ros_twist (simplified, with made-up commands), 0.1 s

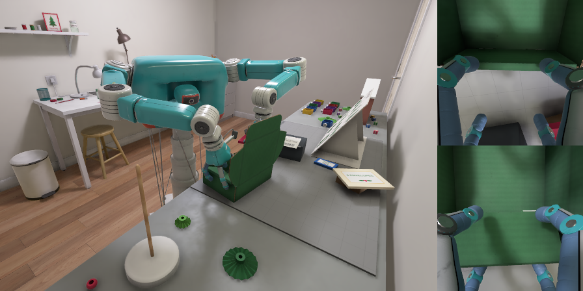R 545 -4 70, -5 34 -94, 90 -39 -19, 85, tips 0 -48 123, 46 0 123, 0 50 123, -51 0 123. L 463 191 82, 1 4 -100, -42 -91 -4, 91, tips 0 52 123, 54 0 123, 0 -53 123, -53 0 123. Base. Camera 1085 -283 464, -82 38 -43, 42 91 2

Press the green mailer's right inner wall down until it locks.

right_twist: {linear: {x: -0.001, y: -0.004, z: -0.065}, angular: {x: -0.53, y: -0.13, z: -0.05}}
right_gripper: {position: 0.073}
right_thumb: {thumb_x: 0.000, thumb_y: 0.021, thumb_z: 0.000}
right_index: {index_x: -0.021, index_y: 0.000, index_z: 0.000}
right_middle: {middle_x: 0.000, middle_y: -0.025, middle_z: -0.001}
right_ring: {ring_x: 0.014, ring_y: 0.000, ring_z: -0.001}
left_twist: {linear: {x: 0.000, y: 0.000, z: 0.000}, angular: {x: 0.00, y: 0.00, z: 0.00}}
left_gripper: {position: 0.091}
left_thumb: {thumb_x: 0.000, thumb_y: 0.000, thumb_z: 0.000}
left_index: {index_x: 0.000, index_y: 0.000, index_z: 0.000}
left_middle: {middle_x: 0.000, middle_y: 0.000, middle_z: 0.000}
left_ring: {ring_x: 0.000, ring_y: 0.000, ring_z: 0.000}
cmd_vel: {linear: {x: 0.000, y: 0.000}, angular: {z: 0.00}}
